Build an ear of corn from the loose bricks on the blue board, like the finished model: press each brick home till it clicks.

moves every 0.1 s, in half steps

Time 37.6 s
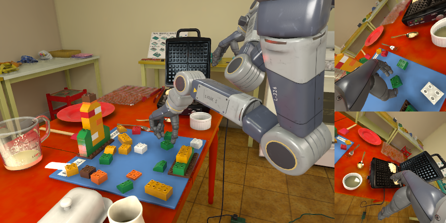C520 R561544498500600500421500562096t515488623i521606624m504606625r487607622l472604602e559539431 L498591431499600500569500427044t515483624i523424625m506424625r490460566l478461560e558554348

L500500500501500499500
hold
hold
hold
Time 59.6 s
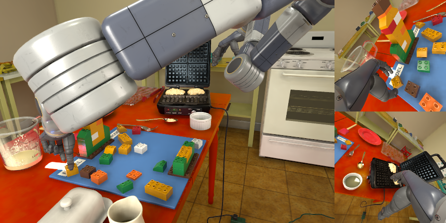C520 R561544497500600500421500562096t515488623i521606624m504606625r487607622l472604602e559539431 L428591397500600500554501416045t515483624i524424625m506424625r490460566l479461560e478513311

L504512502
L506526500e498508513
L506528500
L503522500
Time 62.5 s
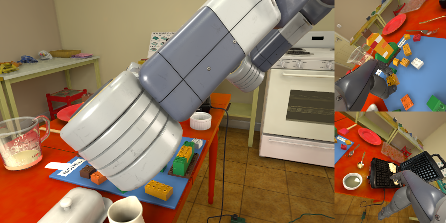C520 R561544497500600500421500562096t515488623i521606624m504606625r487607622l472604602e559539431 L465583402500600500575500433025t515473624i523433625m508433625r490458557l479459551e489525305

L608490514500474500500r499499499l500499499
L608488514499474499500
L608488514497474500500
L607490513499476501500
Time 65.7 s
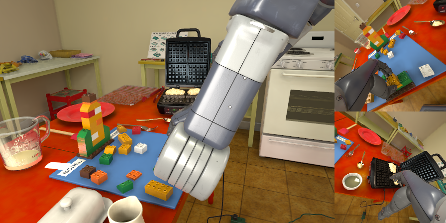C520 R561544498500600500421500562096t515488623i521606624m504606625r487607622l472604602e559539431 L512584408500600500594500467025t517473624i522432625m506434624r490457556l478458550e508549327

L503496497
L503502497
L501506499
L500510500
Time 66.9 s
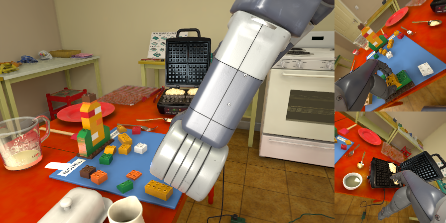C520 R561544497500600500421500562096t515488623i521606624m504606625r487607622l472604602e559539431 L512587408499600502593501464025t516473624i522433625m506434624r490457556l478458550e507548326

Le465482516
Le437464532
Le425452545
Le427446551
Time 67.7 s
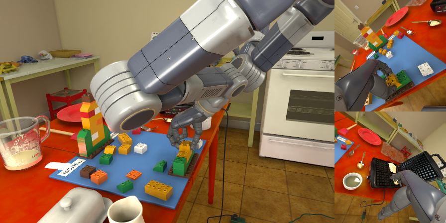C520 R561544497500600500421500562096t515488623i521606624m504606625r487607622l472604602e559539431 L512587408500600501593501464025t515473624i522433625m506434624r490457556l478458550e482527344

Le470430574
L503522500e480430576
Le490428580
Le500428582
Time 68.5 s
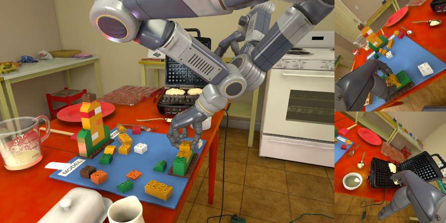C520 R561543497500600500421500562096t515488623i521606624m504606625r487607622l472604602e559539431 L512587408499600500593501464025t515473624i522433625m506434624r490457556l478458550e478493376

hold
hold
L503510500499496499500t504467487i499516495m500516494e499520493
L501498501499492499500t501488497i500505499m500506499e494526481
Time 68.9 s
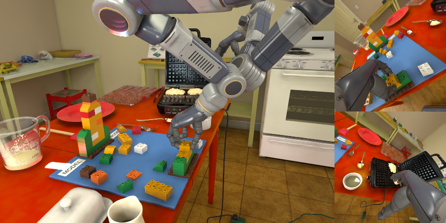C520 R561544497500600500421500562096t515488623i521606624m504606625r487607622l472604602e559539431 L512587408500600500594500465025t515473624i522433625m506434624r490457556l478458550e478493376

L501496501t500501500i500499500m499500500e494524481
L503496500t500502500i499498500m499498499e494516484
L503494497t500502500i499497500m500497499e496516484
L504488499t500503500i500496500m500496500e495510486
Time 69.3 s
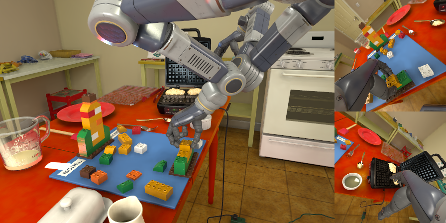C520 R561544498500600500421500562096t515488623i521606624m504606625r487607622l472604602e559539431 L512586408500600500595500467031t515477624i522430625m506431624r490457556l478458550e477497372

L506476503t500508500i501492501m500492501r500502504l500501503e497498494
L511468517500502500500t500506500i501494500m500495501r500501503e501486507
L523486552500508500500i501498500m501497500r500502506l501502506e519498532
L536512583500514500500i501500500m501499500r500500504l501501503e535512552
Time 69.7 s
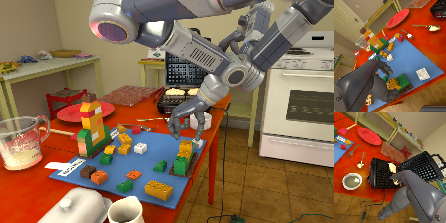C520 R561543498500600500421500562096t515488623i521606624m504606625r487607622l472604602e559539431 L515581413500600500594500465044t515483624i523424625m506425625r490459560l478460554e478496374

L541526585500520500500r500500504e539514554
L526518555501514501500t500499500r500500502l500500502e527508535
L512508519503506500500r500500502
Lr500500502
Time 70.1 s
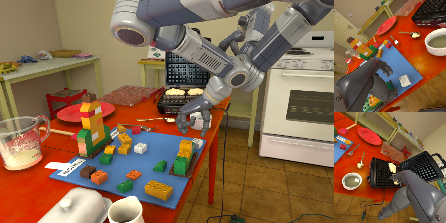C520 R561544498500600500421500562096t515488623i521606624m504606625r487607622l472604602e559539431 L520585426500600500590500456044t515483624i523424625m507424625r490459564l478461557e484498382

Ll501500502
L500500497500500500500r500501501
Lr500501501
R504500502
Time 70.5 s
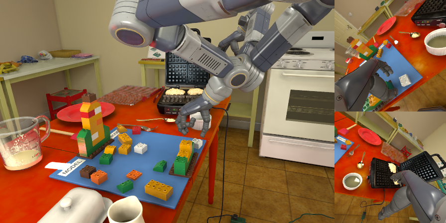C520 R561544498500600500421500562096t515488623i521606624m504606625r487607622l472604602e559539431 L520585426500600500590500456044t515482624i523424625m507424625r490459566l479461559e484498382

R515500510
R527500524 L500500500
R551500546e502482561 L505508509500504500500
R571500568e510474584 L509518519500508500500
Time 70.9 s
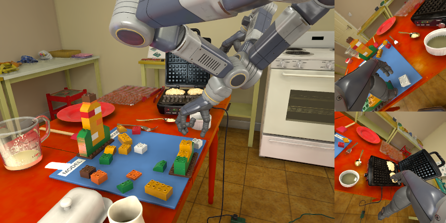C520 R567544504500600500421500562096t515488623i521606624m504606625r487607622l472604602e559537439 L521586427500600500589500455044t515482624i523424625m507424625r490460566l479461559e485499383

R579500577e522474591 L512524525500512500500
R578500572501502501500e529476585 L512522525500512500500
R567500561e530478570 L508516514500508500500
R553498549 L504510504
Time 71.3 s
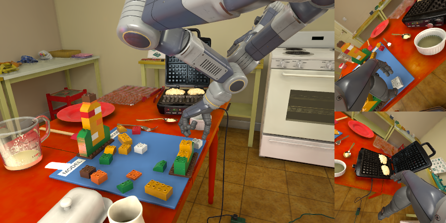C520 R582544518499600500422500562096t515488623i521606624m504606625r487607622l472604602e565531457 L523590432500600500586500449044t515482624i523424625m507424625r490460566l479461559e487500385

R537498534
R525498521
R515498510
R507498505
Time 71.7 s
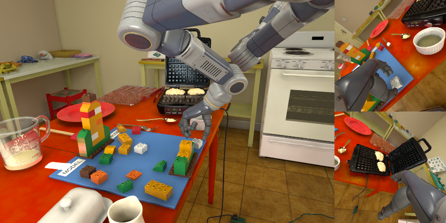C520 R590544526500600500422500562096t515488623i521606624m504606625r487607622l472604602e569529464 L523591432500600500585500448044t515482624i523424625m507424625r490460566l479461559e488501385

hold
hold
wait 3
R499498496 L500500497
hold
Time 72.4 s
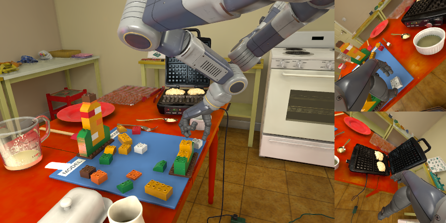C520 R590544526500600500422500562096t515488623i521606624m504606625r487607622l472604602e569529464 L523591432500600500585500448044t515482624i523424625m507424625r490460566l479461559e488501385

hold
R502498496
hold
L500502497
R500498497 L500512494500502500500
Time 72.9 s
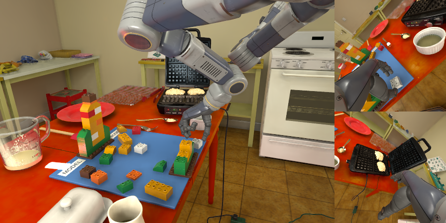C520 R590544526500600500422500562096t515488623i521606624m504606625r487607622l472604602e569529464 L523592432500600500585500448044t515482624i523424625m507424625r490460566l479461559e488501385

L500524494
L502528496
L502524496
L500512497
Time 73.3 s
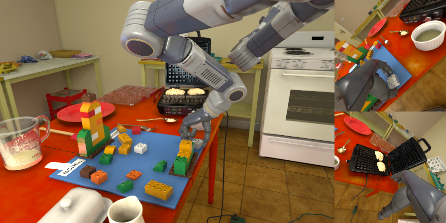C520 R590544526500600500422500562096t515488623i521606624m504606625r487607622l472604602e569529464 L523597431500600499585500447044t515482624i523424625m507424625r490460566l479461559e489505385

hold
hold
Lt500496500i500504500m500504500
Lt500495500i500505500
Li500505500m500504500
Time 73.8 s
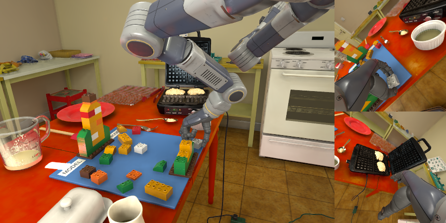C520 R590544526500600500422500562096t515488623i521606624m504606625r487607622l472604602e569529464 L523598431500600500585500447038t515479624i523427626m507427625r490460566l479461559e489505385

Lt500496500i500505500m500504500
Lt500496500i500505500m500504500
Lt500496500i500505500m500504500
Lt500501500i500501500m500504500
Lt500499500i500502500m499500500
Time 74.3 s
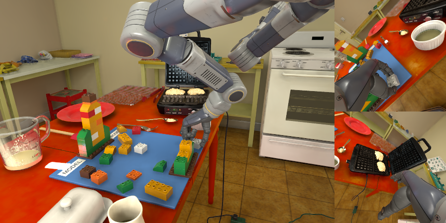C520 R590544526500600500422500562096t515488623i521606624m504606625r487607622l472604602e569529464 L523598431500600500585500447030t515477625i524432626m507432625r490460566l479461559e489505385

Lt502482495i499509497m499506497r500500498l500500499
Lt504465487i498517494m499514494r500500497l500500497
L500496497t505456480i497522492m499519492r500500497
L500482497t505458481i497522492r500500497l501500497e497486503
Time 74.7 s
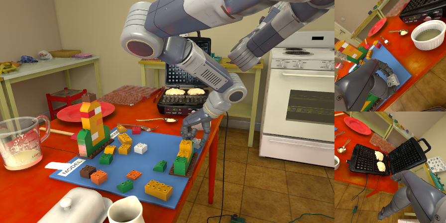C520 R590544526500600500422500562096t515488623i521606624m504606625r487607622l472604602e569529464 L523598431500600500585500447026t515474624i524433625m506433624r490460564l479461557e489505385

L499462496i497523492m500520492r500500497e490474501
L495434483501496501500i498523491r500500497l501499498e478462491
L487416463500492500500r500500497l500499498e465450477
L473428432500488500500e456456459
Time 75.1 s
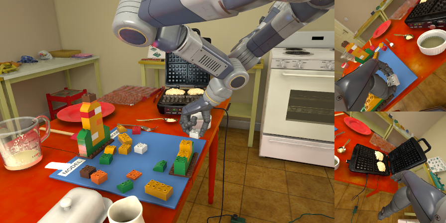C520 R590544526500600500422500562096t515488623i521606624m504606625r487607622l472604602e569529464 L522587429500600500586500449025t515474624i524434625m507433625r490460560l479460555e484497383

L461454405500484500500t505458480r500499497l500500498e455472443
L457470398500480500500e454482433
L460478404500480500500i496522492m498520491l500499498e461486435
L469500420500482500500e474498448
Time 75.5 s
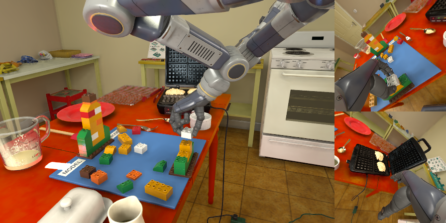C520 R589544526500600500422500562096t515488623i521606624m504606625r487607622l472604602e569529464 L513576408500600500593500462025t514473624i524434625m506433625r490459557l479459552e475492369

L478520441500486500500r500499499e482518454
L487530466499490501500e490538463
L495528486499492501500e498536480
L499520496i497523491r499498499e502522493
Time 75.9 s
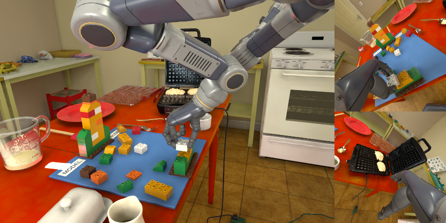C520 R590544526500600500422500562096t515488623i521606624m504606625r487607622l472604602e569529464 L510582399500600500595500470025t514473624i523433625m505433625r490458556l478459551e473498362

L500508497
L500502497
hold
L501500499
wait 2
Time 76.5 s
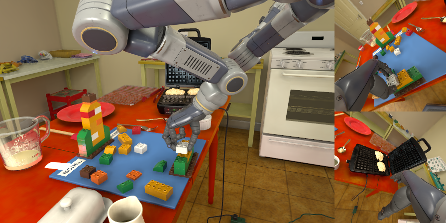C520 R590544526500600500422500562096t515488623i521606624m504606625r487607622l472604602e569529464 L510583399500600500596500470025t514473624i522433625m505433625r490457556l478459551e473499362

L504504504
L505510509
L504512504
L501510501
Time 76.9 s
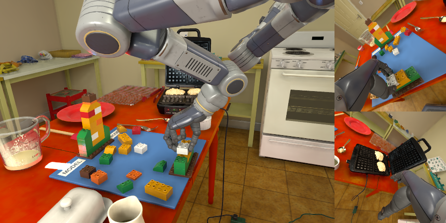C520 R590544526500600500422500562096t515488623i521606624m504606625r487607622l472604602e569529464 L510585401500600500596500471025t514473624i522433625m505433625r490457556l478459551e474501363

L501512499
L501514499e500518489
L502518496e501526483
L502520496e502524485
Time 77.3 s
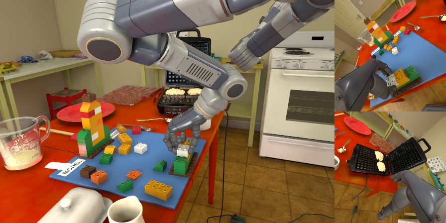C520 R590544526500600500422500562096t515488623i521606624m504606625r487607622l472604602e569529464 L510587401499600500596501470025t514473624i522434625m505433625r490457556l478459551e474504361

Le503518492
hold
hold
hold
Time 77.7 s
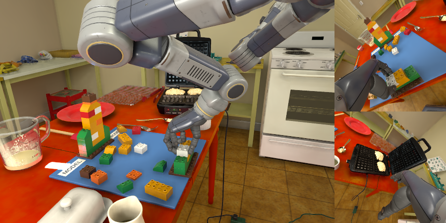C520 R590544526500600500422500562096t515488623i521606624m504606625r487607622l472604602e569529464 L510587401499600501596501470025t514473624i522434625m505433624r490457556l478459551e474505360

L502510496t504467487i499517494m501515494
L502500496t501488497i500506498m500505498
L500498497t500501500i500499500m499500500
L501498499t499502500i499498500m499499500
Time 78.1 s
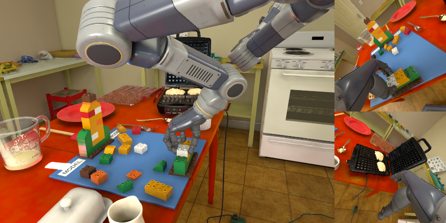C520 R589544526500600500422500562096t515488623i521606624m504606625r487607622l472604602e569529464 L510586401500600500596500470028t514475624i523432625m505432625r490457556l478459551e474505360

L503494497t500503500i499497500m500497500
L503490497t500503500i500496500m500496500
L500478497t500508500i501492500m501491500r500502504l500500503
L493466498t501506500i501495500m501494500r500501503l500501503
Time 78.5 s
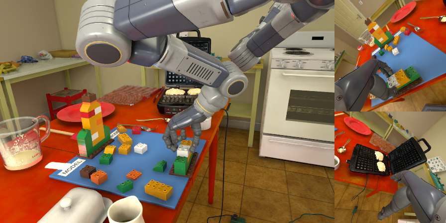C520 R590544526500600500422500562096t515488623i521606624m504606625r487607622l472604602e569529464 L510584401500600500596500470038t514480624i523427625m505427625r490457557l478459552e473504359

L469458504500498500500t501503500m501497500r500502506l501502506e482458481
L440460506r500501504e475442461
L416482510500496500500r500500504l500500503e478448450
L402508512501492499500r500500502l500500502e485464448
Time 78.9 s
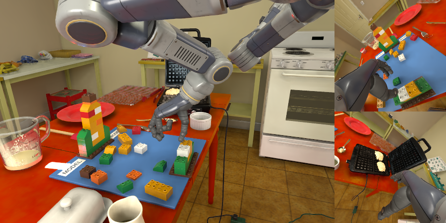C520 R590544526500600500422500562096t515488623i521606624m504606625r487607622l472604602e569529464 L499577403500600500596500472044t515483624i523424625m506424625r490459563l478461558e469494352

L396520514501490499500r500500502e489476453
L396522514500492500500r500500502e493484463
L396522514500492500500r500500502l501500501e495486474
L398522513501492501500r500501501e498494483
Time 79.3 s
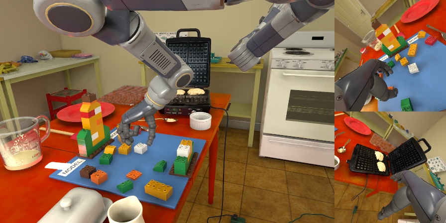C520 R589544526500600500422500562096t515488623i521606624m504606625r487607622l472604602e569529464 L478582406500600500598499478044t515483624i523424625m506424625r490459565l478461559e467490344

L403518513501492501500r500501501e499498490
L410518512500492500500e500504497
L426518511500494500500e501510501
L443520509501494501500e503516506
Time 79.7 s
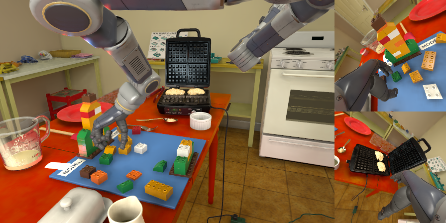C520 R589544526500600500422500562096t515488623i521606624m504606625r487607622l472604602e569529464 L456587409501600499599499484044t515483624i523424625m506424625r490460566l479461560e467490342

L463520504e503516509
L482520501501498501500e503516509
L494514500
L499506499
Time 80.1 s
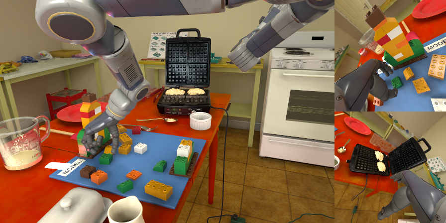C520 R589544526500600500422500562096t515488623i521606624m504606625r487607622l472604602e569529464 L450591410500600500599500486044t515483624i523424625m506424625r490460566l479461560e468493343

L501502499
hold
hold
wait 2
L504514499
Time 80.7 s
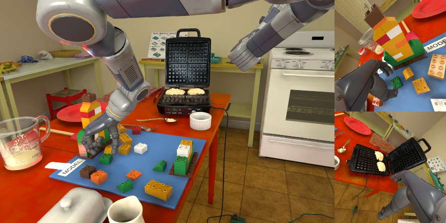C520 R589544526500600500422500562096t515488623i521606624m504606625r487607622l472604602e569529464 L450591410500600500599500486044t515483624i523424625m506424625r490460566l479461560e468493343

L504528499e506530500
L504530499e507536496
L501522499e507532496
L500512497e504520499
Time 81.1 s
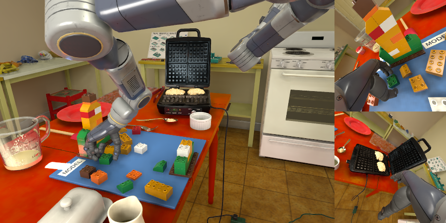C520 R589544526500600500422500562096t515488623i521606624m504606625r487607622l472604602e569529464 L451597410500600500599500486044t515483624i523424625m506424625r490460566l479461560e469500343

Le501506501
hold
hold
Lt500496500i501504500m500503500
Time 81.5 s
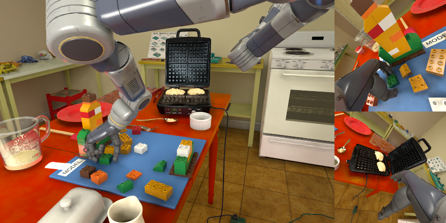C520 R589544526500600500422500562096t515488623i521606624m504606625r487607622l472604602e569529464 L451598410500600500599500486044t515483624i523424625m506424625r490460566l479461560e469500343

Lt500495500m500504500
Li500504500m500504500
Lt500496500i500504500m500504500
Lt500496500i500504500m500504500
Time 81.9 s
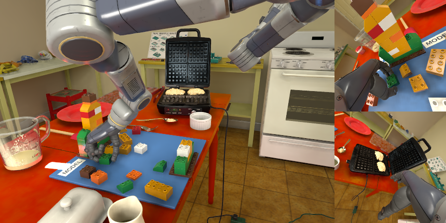C520 R589544526500600500422500562096t515488623i521606624m504606625r487607622l472604602e569529464 L451598410500600500599500486033t515477624i524430625m506429625r490460566l479461560e469500343

Li500504500m500504500
Lt500496500i500504500m501504500
Lt500501500i500499500m501504500
Lt501485496i499507498m500506498r500500499l500500499
Lt503468489i498515496m499513495r500500497l500500497
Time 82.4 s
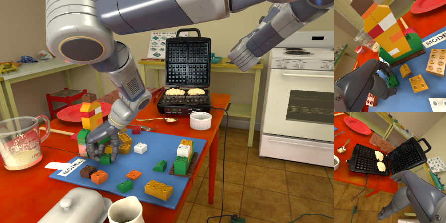C520 R589544526500600500422500562096t515488623i521606624m504606625r487607622l472604602e569529464 L451598410500600500599500486028t515476624i524433625m507433625r490460566l479461559e469500343

L501496499t505457480i497521492m499519491
L501482499t505459481r500500497l501500497
L506466497t505459481i497523492m499521491r500500497
L524446491l501499498
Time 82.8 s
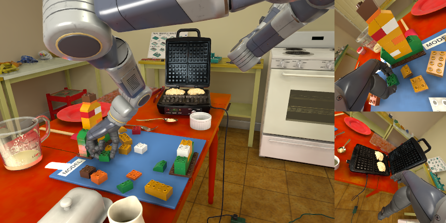C520 R589544526500600500422500562096t515488623i521606624m504606625r487607622l472604602e569529464 L451594410500600500599500486025t515473624i523433625m507433625r490460562l479461556e469498342

L547436483500502500500r500500497l500499498
L575452475500504500500e495472486
L596474468500506500500t505458480r500499497l500500498e497486494
L603484464499508499500e500500497
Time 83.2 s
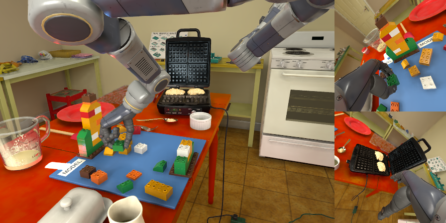C520 R590544526500600500422500562096t515488623i521606624m504606625r487607622l472604602e569529464 L466584405500600501599501484025t515473624i524433625m507433625r490460559l479460553e467493338

L605486466499510499500r500499498l500499498e501510501
L603486467500510500500e503516509
L602486466500508500500e505522517
L598486467499508499500m498521490r500499499l500499499e506524524
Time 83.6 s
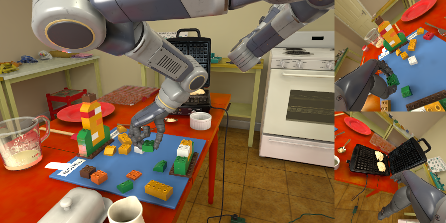C520 R589544526500600500422500562096t515488623i521606624m504606625r487607622l472604602e569529464 L486581399500600501597500478025t515473624i524433625m507433625r490459557l478459552e468496339

L590490471499508499500e510530532
L577496475500506500500e510532532
L560504480500506500500r499498499
L539514486
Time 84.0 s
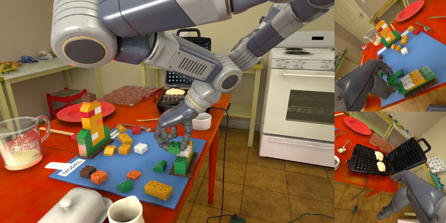C520 R590544526500600500422500562096t515488623i521606624m504606625r487607622l472604602e569529464 L504579393500600501596500473025t515473624i524433625m507433625r490458556l478458551e470503346

L520520492
L507516496500502500500
L503508497
hold
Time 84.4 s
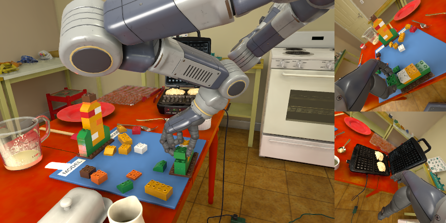C520 R589544526500600500422500562096t515488623i521606624m504606625r487607622l472604602e569529464 L508583392500600500596500471025t515473624i524433625m507433625r490457556l478458551e471506347

hold
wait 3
L500506503500498500500
L501512507
L501512504500498500500
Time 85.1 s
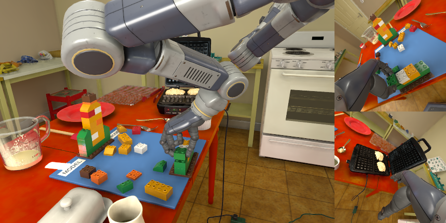C520 R589544526500600500422500562096t515488623i521606624m504606625r487607622l472604602e569529464 L508584393500600500596500472025t515473624i524433625m507433625r490457556l478458551e472507348

L503510500
L501512499
L500514497
L502518496e503504506
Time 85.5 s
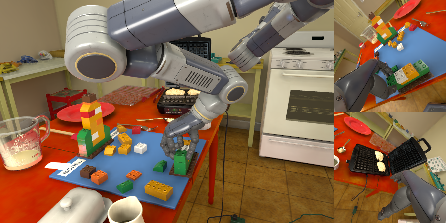C520 R590544526500600500422500562096t515488623i521606624m504606625r487607622l472604602e569529464 L508586393500600500596500472025t515473624i523433625m507433625r490457556l478458551e472509348

L502520496
L502522496m499520491
hold
hold
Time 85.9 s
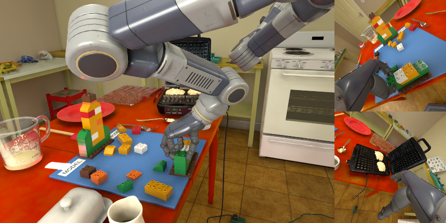C520 R590544526500600500422500562096t515488623i521606624m504606625r487607622l472604602e569529464 L508587393500600501596501472025t515473624i523434625m508434624r490457556l478458551e472508348

hold
L501510499t504462484i498520493m498518493
L501502499t502481495i499509498m499508498
L501500499t500501500i499500500m500501500
L501498499t500501500i499498500m500499500
